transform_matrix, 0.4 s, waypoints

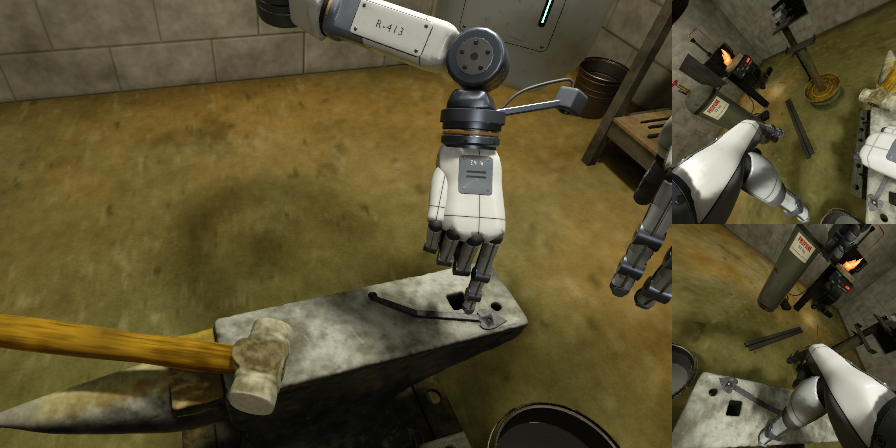R 447 76 114, -1 0 -100, 90 43 -1, 72, tips 15 -12 123, 15 105 124, 6 44 74, -10 40 66, -22 39 60. L 495 200 273, 0 0 -100, -100 0 0, 96, tips 15 12 123, 24 -105 124, 6 -106 125, -10 -41 66, -22 -39 60. Camera 850 93 539, -64 -29 -71, -47 88 6
right matrix: -0.431 0.903 -0.007 0.447 0.903 0.431 0.002 0.076 0.005 -0.005 -1.000 0.114; gripper: 0.072; thumb: 0.015 -0.012 0.123; index: 0.015 0.105 0.124; middle: 0.006 0.044 0.074; ring: -0.010 0.040 0.066; little: -0.022 0.039 0.060
left matrix: 0.000 -1.000 0.000 0.495 -1.000 0.000 0.000 0.200 0.000 0.000 -1.000 0.273; gripper: 0.096; thumb: 0.015 0.012 0.123; index: 0.024 -0.105 0.124; middle: 0.006 -0.106 0.125; ring: -0.010 -0.041 0.066; little: -0.022 -0.039 0.060

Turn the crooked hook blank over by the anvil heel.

right matrix: -0.432 0.902 -0.006 0.447 0.902 0.432 0.002 0.076 0.004 -0.004 -1.000 0.105; gripper: 0.056; thumb: 0.015 0.000 0.124; index: 0.015 0.088 0.123; ring: -0.010 0.040 0.067; little: -0.021 0.040 0.060
left matrix: 0.000 -1.000 0.000 0.495 -1.000 0.000 0.001 0.200 -0.001 0.000 -1.000 0.273; index: 0.023 -0.106 0.124; little: -0.021 -0.039 0.060
